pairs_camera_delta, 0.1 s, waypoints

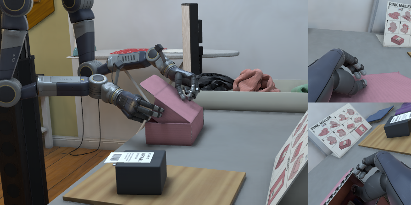R 14 28 1478, 92 35 19, 12 21 -97, 21, tips 15 29 124, 24 65 125, 7 64 125, -10 41 64, -22 40 58. L 117 -21 1600, 0 84 -54, -98 10 16, 6, tips 15 -35 125, 24 -57 125, 6 -57 125, -9 -41 66, -21 -39 60. Base. Camera 1225, -4 -97 -22

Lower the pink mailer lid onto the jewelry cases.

R: position x=+0 y=+0 z=+0 rotation rx=-0.1 ry=+0.3 rz=+0.1 grip=+1 thumb thumb_x=+1 thumb_y=+1 thumb_z=+0 index index_x=+0 index_y=+0 index_z=+0 middle middle_x=+0 middle_y=+0 middle_z=+0 ring ring_x=+0 ring_y=+0 ring_z=+1 little little_x=+1 little_y=+0 little_z=+1 | L: position x=-1 y=+1 z=-1 rotation rx=+0.2 ry=+0.9 rz=+0.3 grip=+4 thumb thumb_x=-2 thumb_y=+5 thumb_z=+1 index index_x=+0 index_y=+0 index_z=+0 middle middle_x=+0 middle_y=+0 middle_z=-1 ring ring_x=+0 ring_y=+0 ring_z=+0 little little_x=+0 little_y=+0 little_z=+0 | base forward=+0 left=+0 turn_left=+0.0
